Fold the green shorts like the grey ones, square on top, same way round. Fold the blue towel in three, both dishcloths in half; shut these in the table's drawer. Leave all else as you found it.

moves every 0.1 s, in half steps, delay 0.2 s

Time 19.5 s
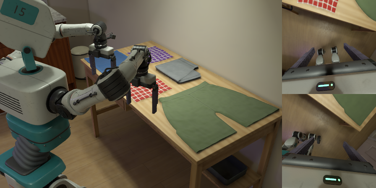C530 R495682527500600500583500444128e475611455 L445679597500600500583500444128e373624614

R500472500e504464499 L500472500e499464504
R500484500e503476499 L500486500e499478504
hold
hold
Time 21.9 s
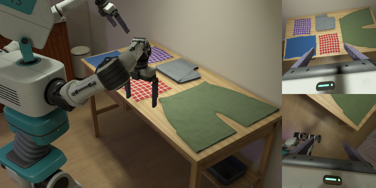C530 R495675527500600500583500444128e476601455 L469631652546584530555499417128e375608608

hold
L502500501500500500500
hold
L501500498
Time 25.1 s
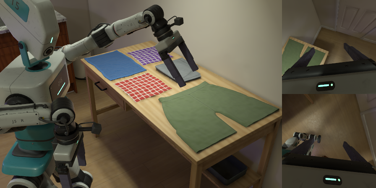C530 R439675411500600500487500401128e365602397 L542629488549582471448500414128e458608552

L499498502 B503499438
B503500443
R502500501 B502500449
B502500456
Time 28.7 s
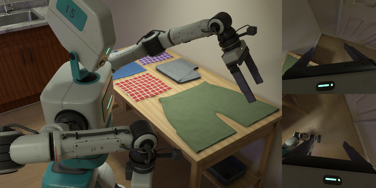C530 R501675390500600500494500400128e425601370 L598629475551582474455500411128e510608531

B508501580
B508500578
B507500575
B507500572
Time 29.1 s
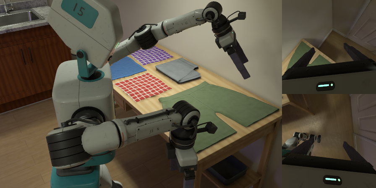C530 R528675411500600500518500402128e459601374 L601629517556582487478500403128e502608550

R500500500 B506501567
B506501560
B505500553
L501500498 B505500546
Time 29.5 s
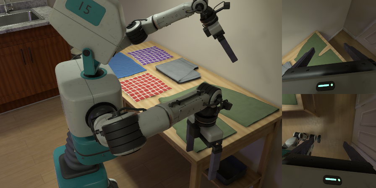C530 R546675434500600500539500408128e488601383 L595629553557582499499500400128e491608565

R499500497 L501500496 B504500538
B503500529
B502500520
B501500511
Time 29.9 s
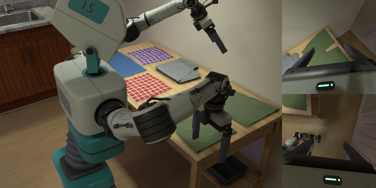C530 R555675450500600500551500414128e505601393 L588629575557582507512500401128e483608573

R499502497 L501500496
hold
R501500498
hold
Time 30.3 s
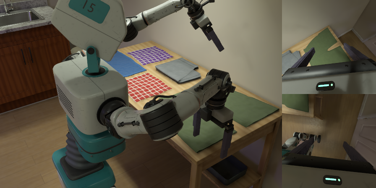C530 R556675453500600500553500415128e509601395 L586629579557582509515500401128e480608575

hold
hold
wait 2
R501502498502498501500
R504506495504496501500
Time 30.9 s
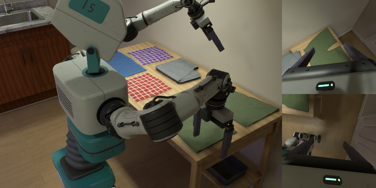C530 R557675453500600500553500415128e509602395 L586629579557582509515500401128e480608574

R506510489506494500500
R509516488508490501500e503538475
R509522488510486502500e508550473
R510528491509482503500e512558472
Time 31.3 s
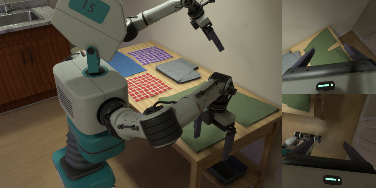C530 R558677452499600505557504418128e509607392 L586629579557582509515500401128e481608574

R510536495512478502500e516568474
R510544502514472503500e520578475
R509548512514466503500e526584482
R508552524514460503500e536588494
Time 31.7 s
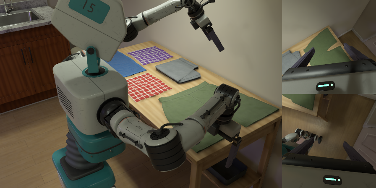C530 R560684450496599513568512428128e511617387 L586629579557582509515500401128e481608574

R507554539513456500500e545592506
R506556553511450498500e555588520
R506552566511446498500e560586533
R507552579510448497500e564576547 Le497498503
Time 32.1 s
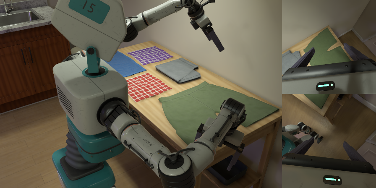C530 R561695457489597521587520454128e519636386 L586629579557582509515500401128e481608574

R509550593510456497500e567564561
R507546603505460498500e570554572
R500544604503462497500e565542579
R498536604500462494500e559530583
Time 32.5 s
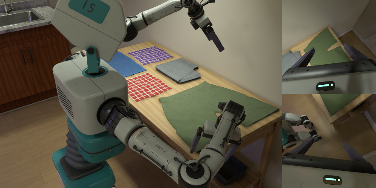C530 R563706475482596522597521490128e533653396 L586629579557582509515500401128e480608574

R496530599497462490500e555516588
R496522592496464488500e548502585
R498516582495464485500e540494583
R499512574494466483500e534488583
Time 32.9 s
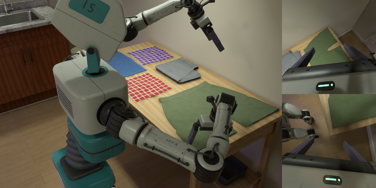C530 R562714497481597515597516519128e547660415 L586629579557582509515500401128e480608574

R499508566492470482500e526482573
R501504556492474482500e520480567
R501502545493476485500e514480554
R502500535494480487500e510484544
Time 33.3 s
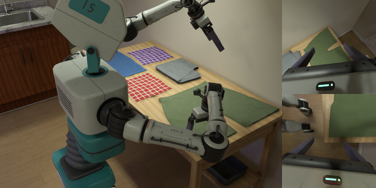C530 R562716513490599506591506542128e554658433 L586629579557582509515500401128e480608574

R504498525495486490500e506490536
R502498518496492492500e504490525
R501500509499496497500
hold
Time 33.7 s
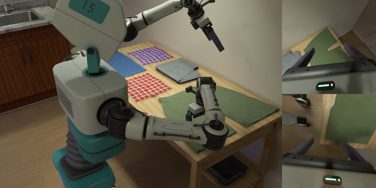C530 R562716520499600500584501554128e556654444 L586629579557582509515500401128e480608574

R500500500500500500500
hold
hold
R500502500500500500494 L486524514495486502495
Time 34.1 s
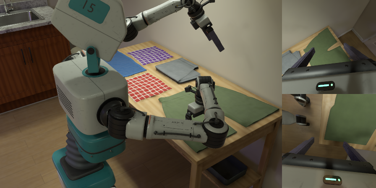C530 R562716520500600500584500555128e557653446 L586629579557582509515500401128e480608574

R500504500500500500489 L470548530490472505490
R499506502 L462560539488466504500
R500504500500500500484 L464560536487466506489
R501504498 L465558532489466507500
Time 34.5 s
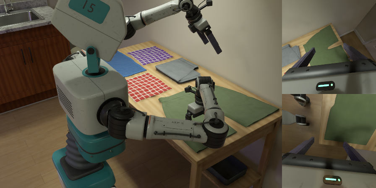C530 R562717521500600500584500555124e557654446 L581638584553584513532495405118e476609587

R500504500500500500494 L465558532489466507495
R500506500 L462558533487466506500
R500506500500500500495 L462558533487466506495
R500504500 L464558534489468507500
